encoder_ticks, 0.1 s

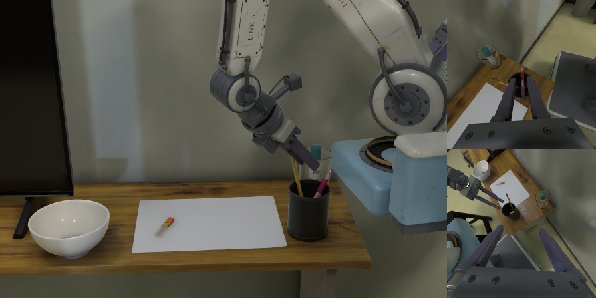R joints -28 -6 145 62 27 115, 518 52 760, 18 55 -82, 67 -68 -31, 80. L joints 55 32 141 53 48 9, 503 256 627, 28 -63 -72, -91 -42 2, 24. Torso joints 426. Camera -485 627 1105, 90 -19 -40, -21 -98 -1
1730,1985,3697,2749,2358,3359,80,2678,2407,3657,2648,2591,2154,24,426

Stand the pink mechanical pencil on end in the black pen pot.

1731,1985,3697,2749,2358,3359,80,2647,2427,3667,2682,2564,2101,24,426
